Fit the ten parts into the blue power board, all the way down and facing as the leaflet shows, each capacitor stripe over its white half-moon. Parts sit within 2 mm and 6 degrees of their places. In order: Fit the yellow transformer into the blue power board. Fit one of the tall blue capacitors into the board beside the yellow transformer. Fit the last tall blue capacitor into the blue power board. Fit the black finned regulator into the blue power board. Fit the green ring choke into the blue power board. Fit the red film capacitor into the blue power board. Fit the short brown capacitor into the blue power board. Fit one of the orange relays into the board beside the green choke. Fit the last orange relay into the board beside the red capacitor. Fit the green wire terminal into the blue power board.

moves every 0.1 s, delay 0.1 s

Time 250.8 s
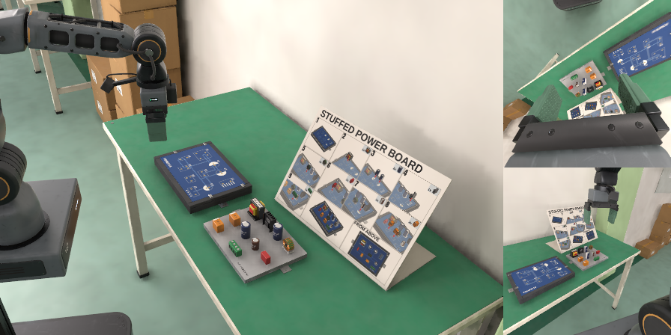C536 R447647487499600500484500599094e364589470

hold
B504500506
B516500520
B531501539
B542502555
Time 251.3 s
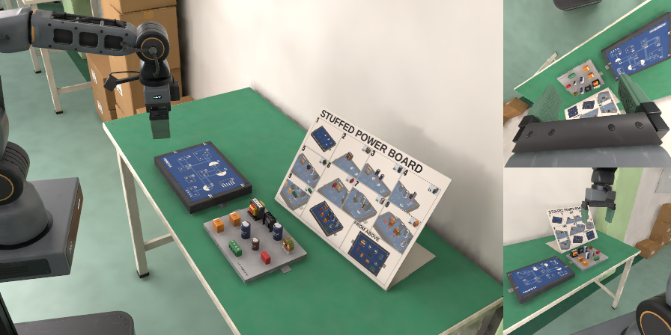C536 R449647491499600500481500598094e367589471

R501501502 B547503562
B545503558
B539502548
B526501531
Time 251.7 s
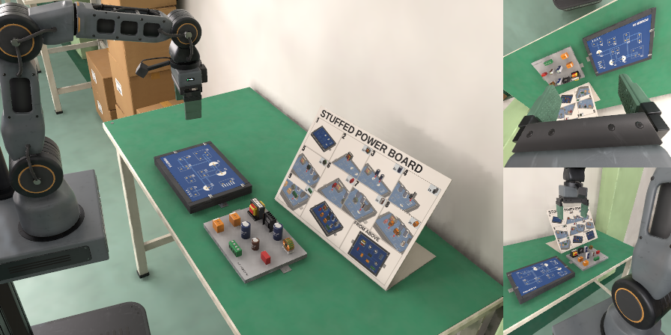C536 R463647516499600499463500593094e386589481

R499499499 B512500513
R499499498
R499499498
hold
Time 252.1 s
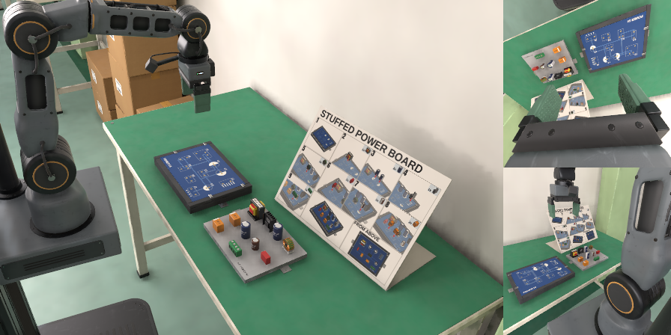C536 R465647519499600499461500592094e389589483

hold
hold
R503503499500502499460
R506507498501506499460
R511513496501511500460
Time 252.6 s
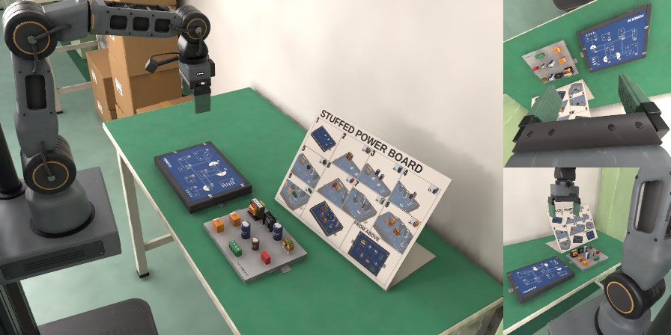C536 R465647519500600500462500592094e389589483

R516518494500516500460
R522526492500522500467
R526533490500527500500
R528540489500529500500
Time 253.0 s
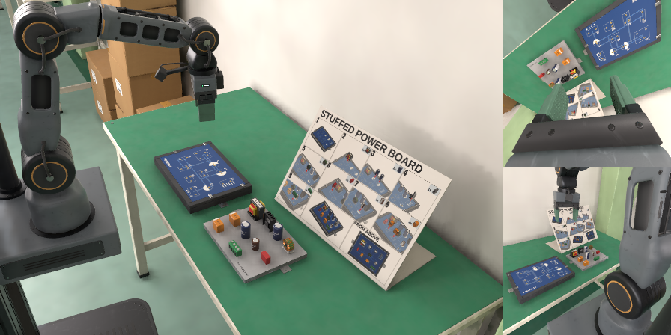C536 R472655517500600500484500599064e395589485

R529546489500530500500
R530552489500530500500
R530555489500530499500
R530553490500529499500
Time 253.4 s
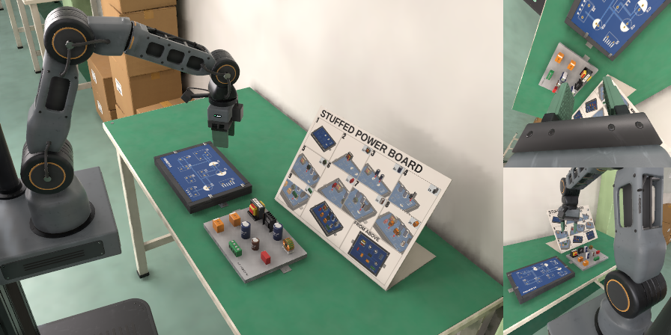C536 R484674513499600500526500596049e409593488

R529549490500530499500
R529543489500529499500
R528537489501528499500
R524530491501525499500
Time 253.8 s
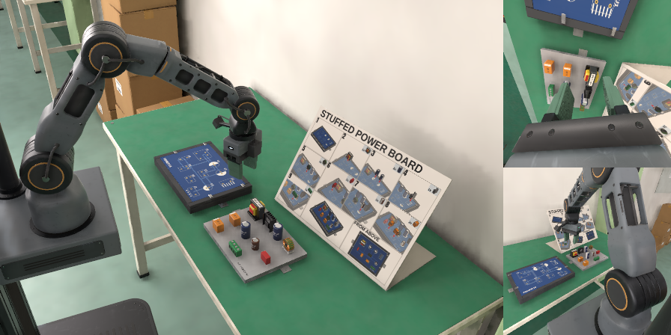C536 R496695508500600500564501577049e425602490

R520523493500520500500
R514514495500514500500
R509509497500508499500
R504504499500504499500
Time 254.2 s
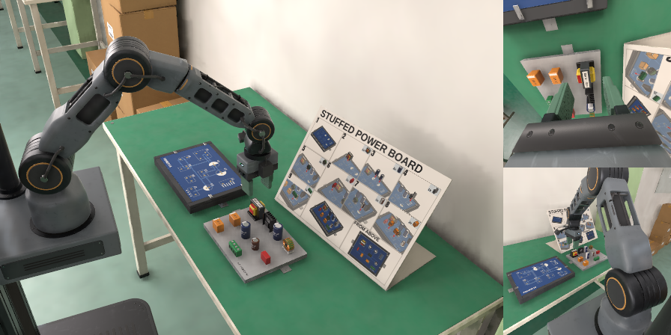C536 R504705505499600500584501555049e434609490

hold
hold
hold
R499502499
R499504497
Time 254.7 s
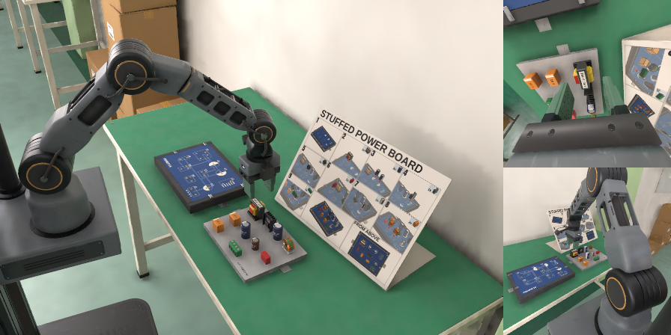C536 R505706505500600500586500551049e435610490

R499508496
R498512496
R498516496
R499519496
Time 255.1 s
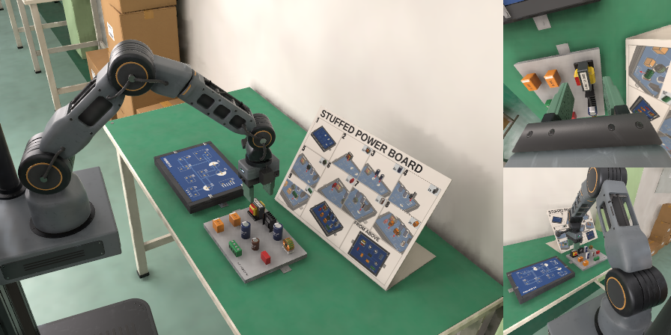C536 R505710504500600500586500552049e437612490

R499520498
R500519500
R500517500
R500514500
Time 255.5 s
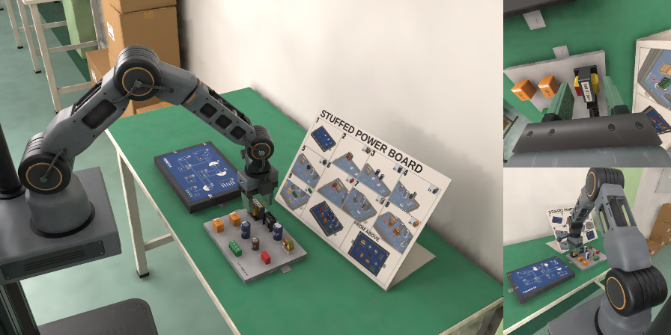C536 R504717503500600500586500552049e439614490

R500510500
R500506500
R500503500
hold
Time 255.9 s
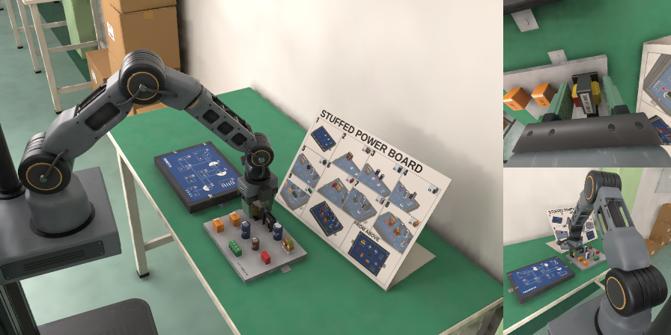C536 R504722503500600500586500552049e441616491

hold
R500500500500500500460
R500500500500500500460
R500500500500500500460
hold
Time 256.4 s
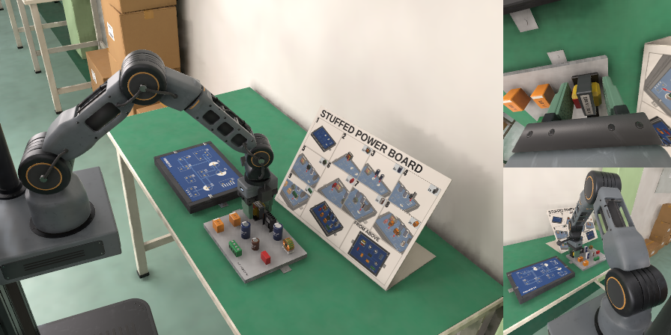C536 R504722503500600500586500552044e441617491

R500499500500500500461
hold
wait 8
R500493500
R500487500
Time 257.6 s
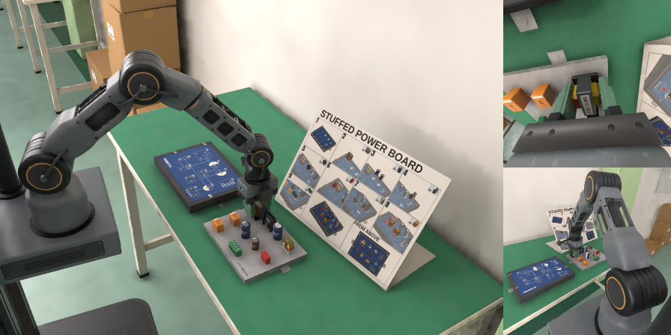C536 R504722503500600500586500552037e441616491

R497479504
R494475510
R487479520
R481488530
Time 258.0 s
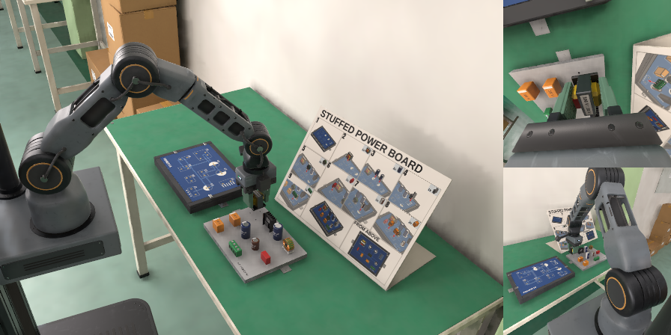C536 R502713507500600500586500552037e435611492

R475495540
R471498548
R467499552
R466499553
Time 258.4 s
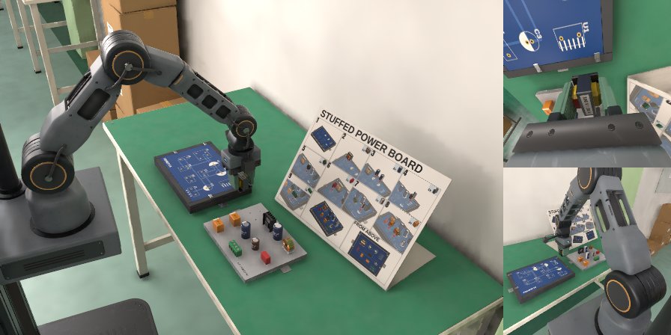C536 R491711523501600500586500552037e431608497

R466499554
R467500553501501501500
R466500553
R466500553
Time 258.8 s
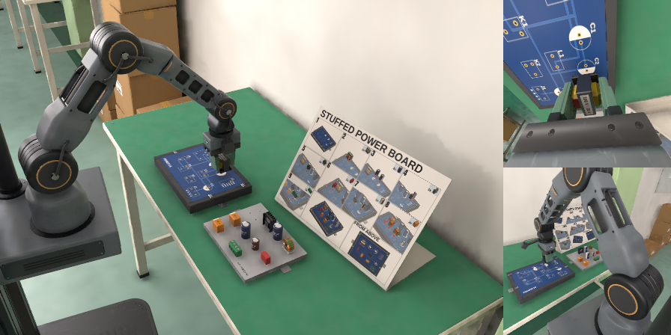C536 R475711547500600500586500551037e422606509

R468499550
R473500545
R479500535
R484501525
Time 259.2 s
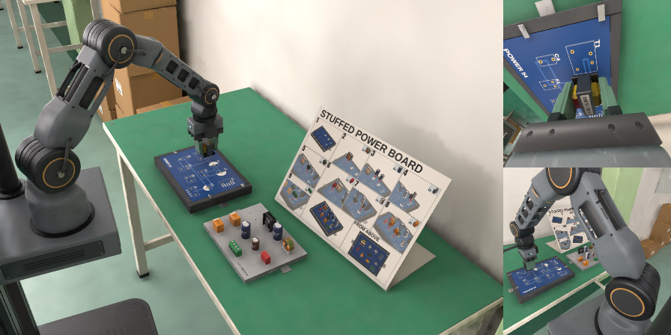C536 R463712566500600500586500551037e417608518

R491504514
R496506506
R500504502
R500502500
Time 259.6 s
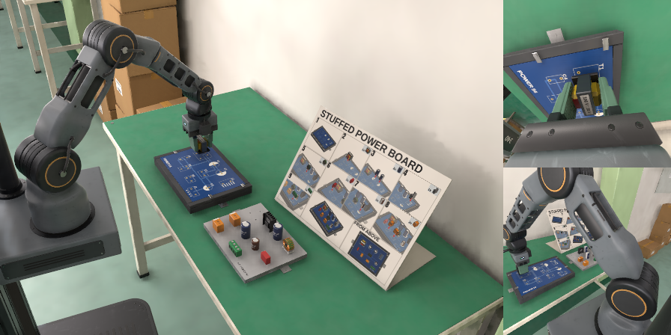C536 R460713569500600500586500551037e417609520

hold
R500501500
hold
hold
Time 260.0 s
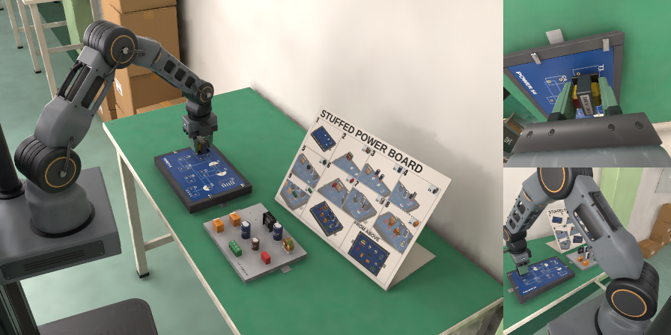C536 R460714570500600500586500551037e417610520

hold
R501501499
R502503499
R502505499
R501505500
R500505500
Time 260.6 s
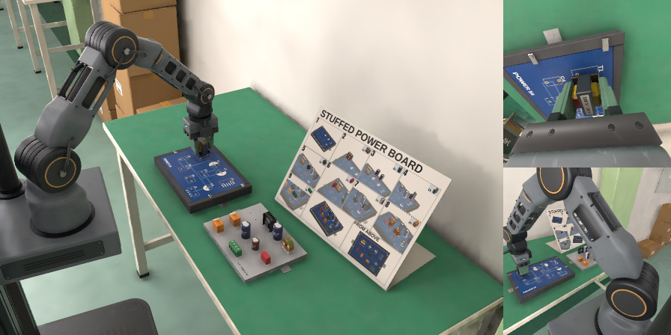C536 R461716569500600500586500551037e418611521

R500504500
R500504500
R500503500
R500502500
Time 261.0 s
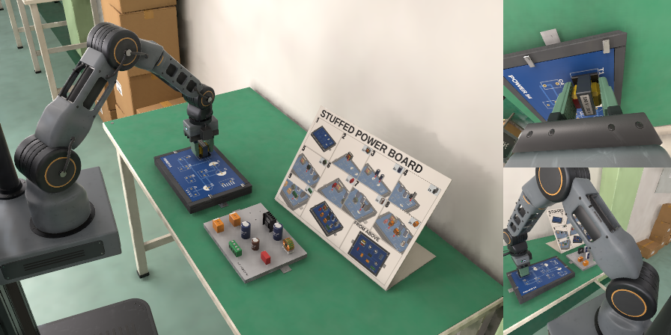C536 R461718569500600500586500551037e419612522

hold
hold
R500501500500500500514
R500501500500500500511
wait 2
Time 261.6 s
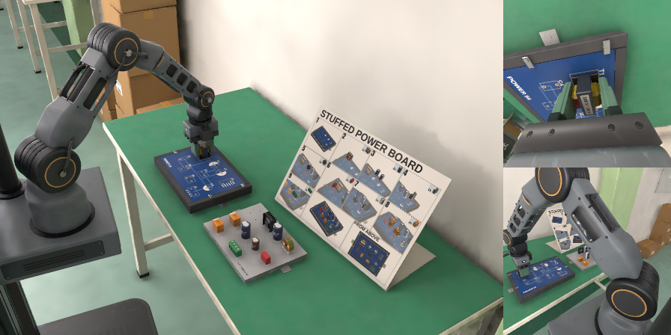C536 R461718569500600500586500551037e419612522

hold
hold
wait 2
R500494500
R500487499
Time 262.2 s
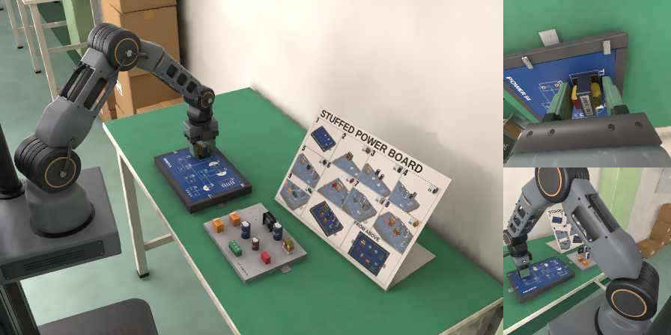C536 R461718569500600500586500551048e419612522

R500480498
R501477496
R505481488
R509488478500500500487
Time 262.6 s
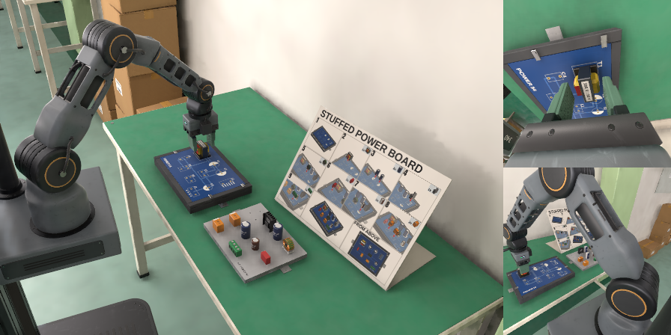C536 R461711569500600500586500551048e416608519

R514495464
R518499454
R521500445
R522500441
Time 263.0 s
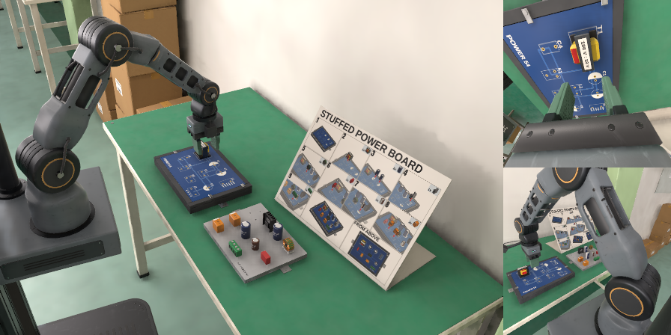C536 R466708555500600501586500551042e417604511

R523500441
R523500440
R524500439
R524500439
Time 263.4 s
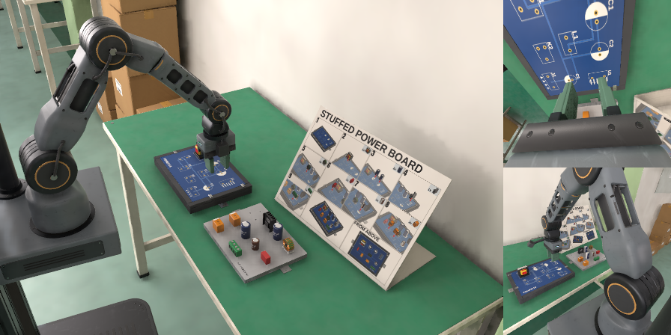C536 R476708531500600501586500551035e420602500

R523500439
R523500439
R523500440
R523501442
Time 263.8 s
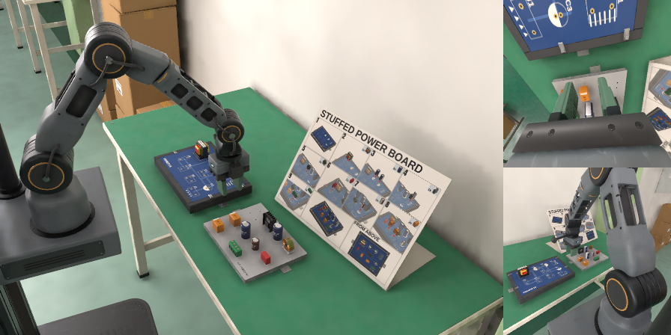C536 R486708506500600501586500551035e425602490

R520505449
R516508459499500499500
R512510472
R507509483
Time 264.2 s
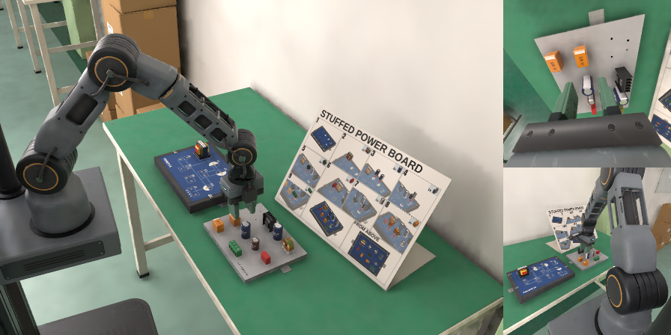C536 R496710483500600501586499551035e431606481

R504505492499500500500
hold
hold
hold
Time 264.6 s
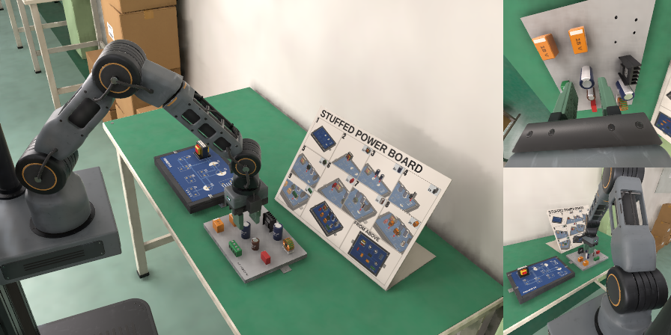C536 R497712480500600500586500551035e432607480

R499503501
R499506502
R499511502
R500514501
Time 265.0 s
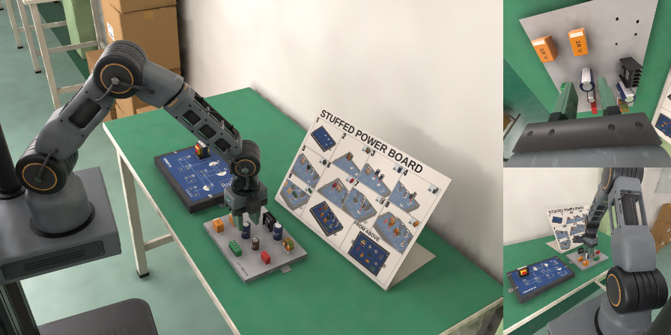C536 R497714481500600500586500551035e433608480

R500516500
R500516500
R500512500
R500508500
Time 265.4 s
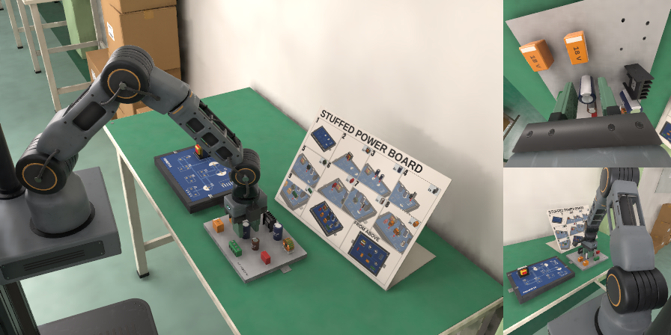C536 R497720481500600500586500551035e436610480

R500504500
hold
hold
R500499500500499500464
hold
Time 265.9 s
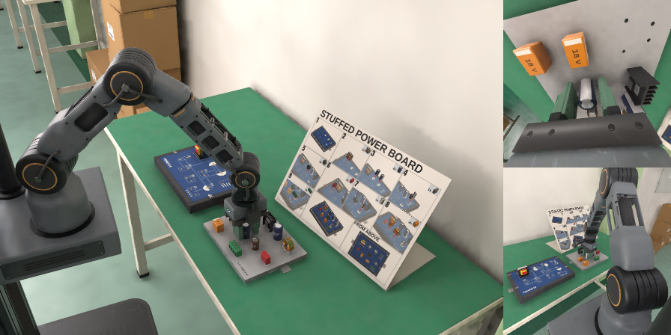C536 R497722481500600500586500551035e437611480

R500500500500500500500
hold
hold
hold
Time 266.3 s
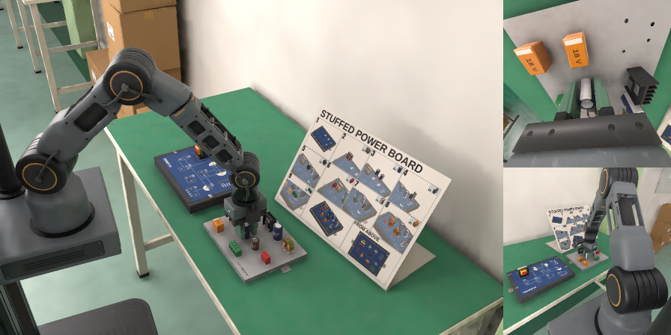C536 R497722481500600500586500551024e437611480

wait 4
R500501500
hold
hold
R500496500
R500489501
R498479505
R496473512
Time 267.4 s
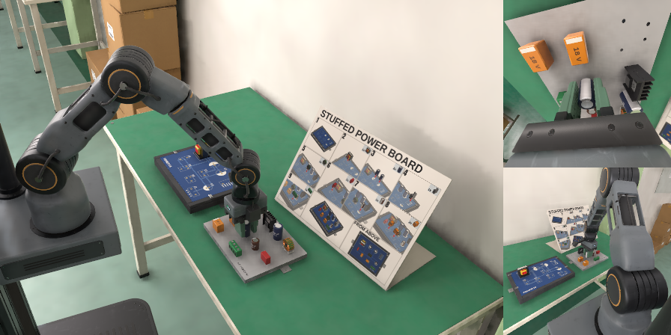C536 R497719481500600500586500551024e436610480

R493475523
R490482533
R486491545
R482497554
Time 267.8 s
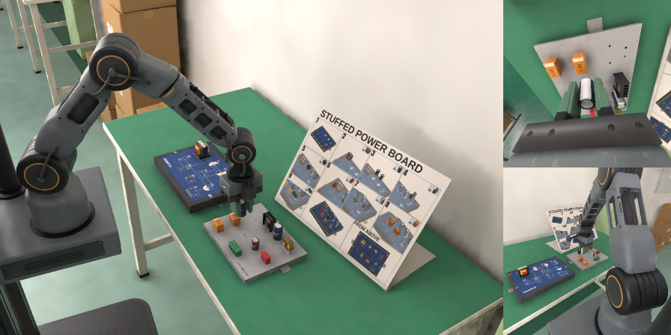C536 R492710495500600500586500551024e428604486

R481500559
R481500560
R481500560
R481500560
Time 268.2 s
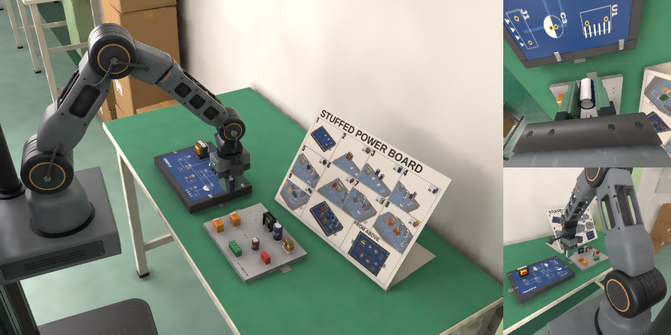C536 R484709519500600499586500551024e424603496

R481500560
R481500560501499500500
R482500557
R484501551
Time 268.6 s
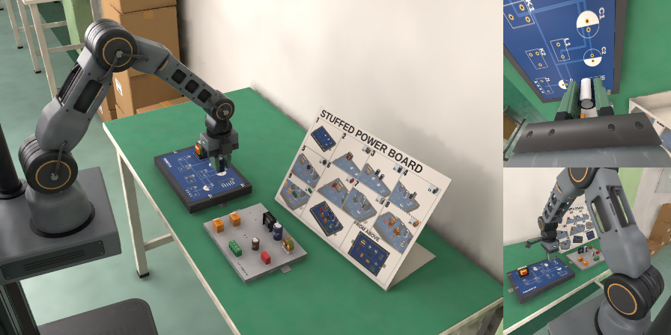C536 R476709540500600499586500552024e422604504

R487505540
R491509529
R496509516
R498508507
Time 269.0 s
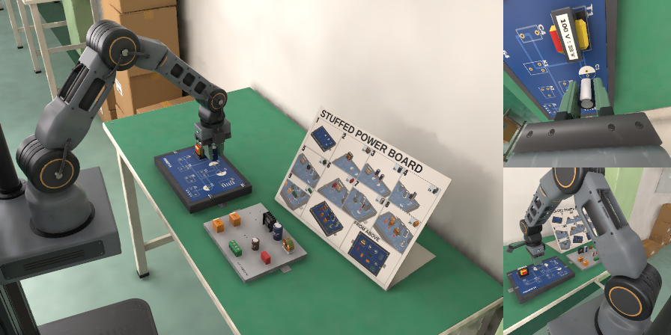C536 R471712556500600500585500552024e421607513

R500506502
R500504500
hold
R500500500
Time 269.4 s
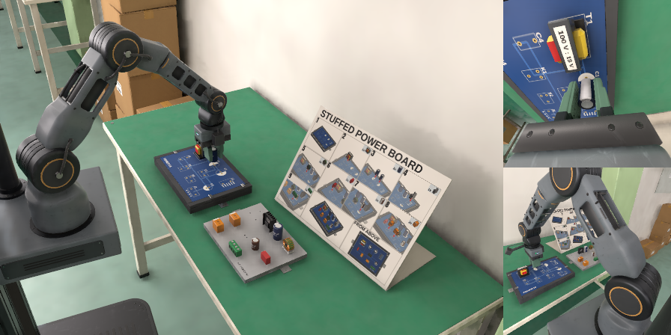C536 R471714556500600500585500552024e422609514

hold
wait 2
R500502498
R500504498500501500500
R500505498
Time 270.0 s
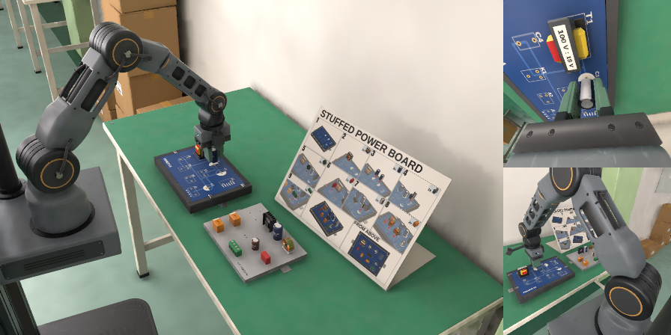C536 R471715556500600500586500552024e422609514

R500504499
R500504500
R500504500
R501505500
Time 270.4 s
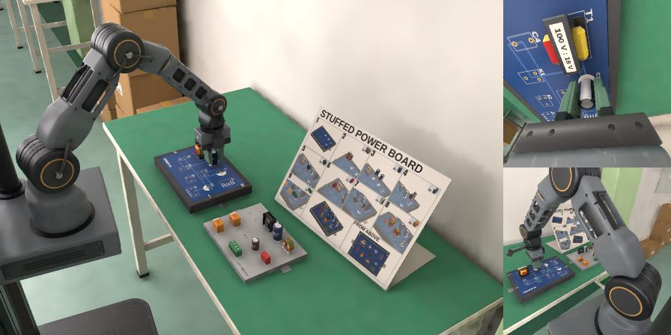C536 R471716556500600500586500551024e422610515

R500504500
R500503500
hold
hold
R500501500500500500514
R500501500500500500512
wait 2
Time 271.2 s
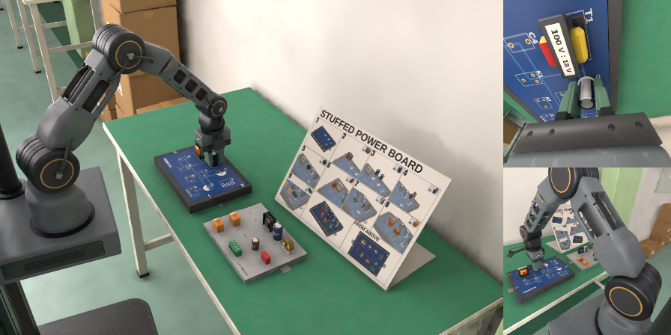C536 R471718556500600500586500551024e423610515

hold
hold
hold
hold
hold
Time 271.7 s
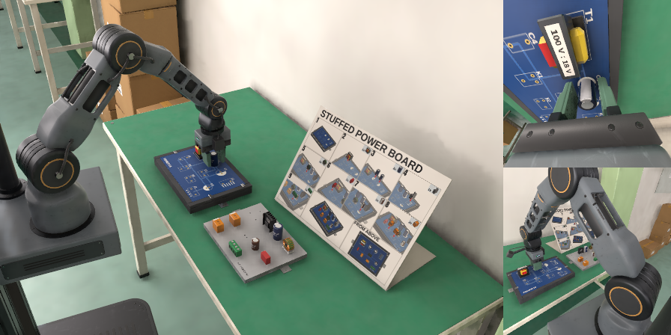C536 R471718556500600500586500551036e423610515

hold
R503494495
R506489489
R513486478
R519487468
R525491457
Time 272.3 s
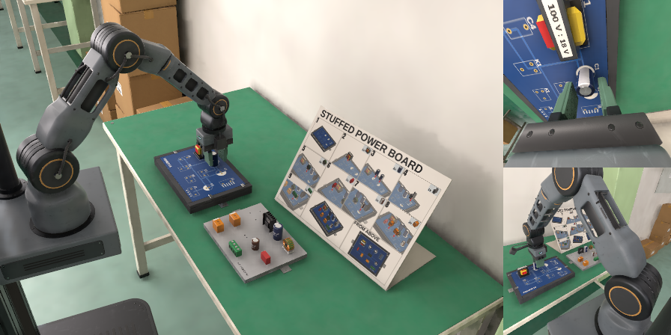C536 R473714552500600500586500551036e423608512

R529497450
R532500445
R533500444
R533500444
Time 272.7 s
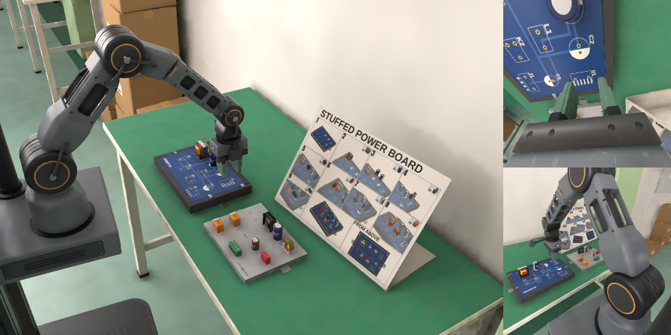C536 R486712532500600500586500551036e427607503

R532500445
R532501444
R533500443
R533500445
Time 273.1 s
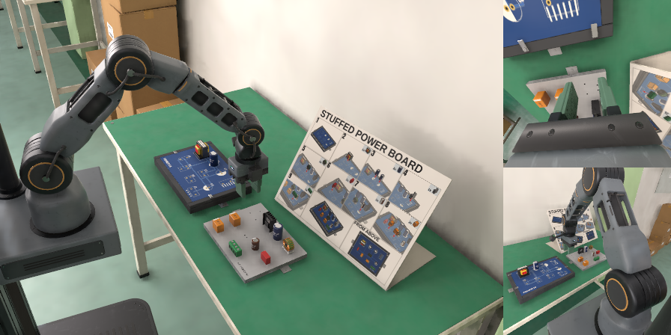C536 R501712506500600501586500551036e436611490

R531500448
R527500453
R522500462
R516500474
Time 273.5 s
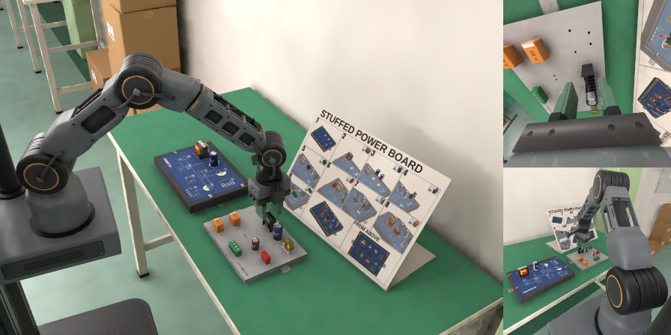C536 R513712488500600501586500551036e442616483

R509501485
R504500493
hold
hold
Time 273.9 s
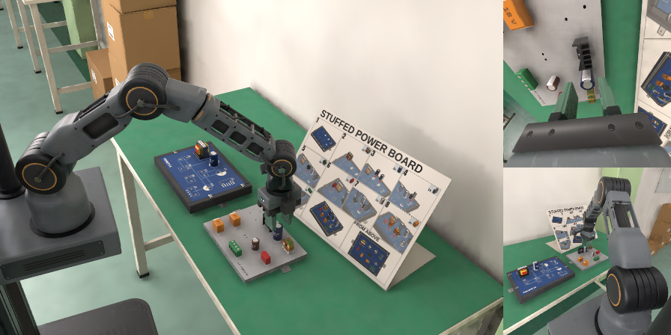C536 R518712480500600501586500551036e444619479

hold
hold
R500503502
R500506503500501500500
R500511502
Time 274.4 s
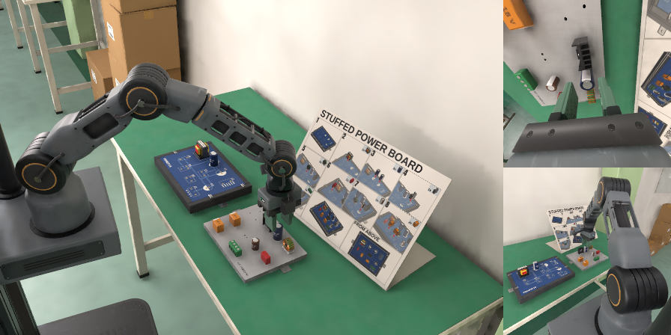C536 R518713480500600500586500551036e445620480

R500514500
R500516500
R500516500
R501512500
